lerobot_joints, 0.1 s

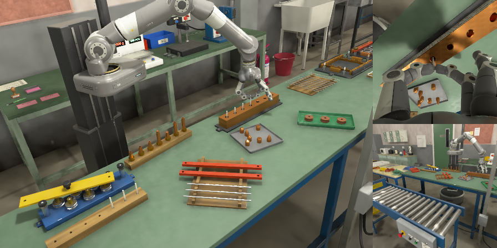R joints -41 62 9 72 -26 50 7, 536 504 99, 6 5 -100, 82 56 7, 0, tips 0 -14 157, 30 95 176, 0 9 160, -30 94 176. Torso joints 932. Base. Camera 1134 -834 801, -53 68 -50, 82 57 -9
{"j1.pos": -41.4, "j2.pos": 62.2, "j3.pos": 9.1, "j4.pos": 71.5, "j5.pos": -25.7, "j6.pos": 50.1, "j7.pos": 6.8, "grip.pos": 0, "thumb_x.pos": 0.0, "thumb_y.pos": -13.8, "thumb_z.pos": 157.2, "index_x.pos": 30.3, "index_y.pos": 94.7, "index_z.pos": 176.1, "middle_x.pos": 0.0, "middle_y.pos": 9.3, "middle_z.pos": 159.7, "ring_x.pos": -30.3, "ring_y.pos": 94.2, "ring_z.pos": 175.9, "t1.pos": 932.1, "forward.pos": 0.0, "left.pos": 0.0, "turn_left.pos": 0.0}

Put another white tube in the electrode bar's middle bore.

{"j1.pos": -41.5, "j2.pos": 63.7, "j3.pos": 9.0, "j4.pos": 71.1, "j5.pos": -25.5, "j6.pos": 48.6, "j7.pos": 7.4, "grip.pos": 0, "thumb_x.pos": 0.0, "thumb_y.pos": -9.0, "thumb_z.pos": 155.1, "index_x.pos": 30.3, "index_y.pos": 94.3, "index_z.pos": 176.3, "middle_x.pos": 0.0, "middle_y.pos": 1.5, "middle_z.pos": 155.2, "ring_x.pos": -30.3, "ring_y.pos": 94.2, "ring_z.pos": 175.9, "t1.pos": 932.1, "forward.pos": 0.0, "left.pos": 0.0, "turn_left.pos": 0.0}
